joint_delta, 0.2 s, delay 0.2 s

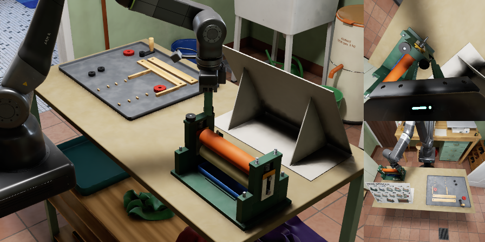R joints 28 36 76 0 68 -167, 497 -309 188, 0 0 -100, 65 76 0, 35. Torso joints 499. Base. Camera -288 -1275 890, 50 70 -51, 81 -59 -1

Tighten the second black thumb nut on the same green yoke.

R500501499500501500465 B500500500
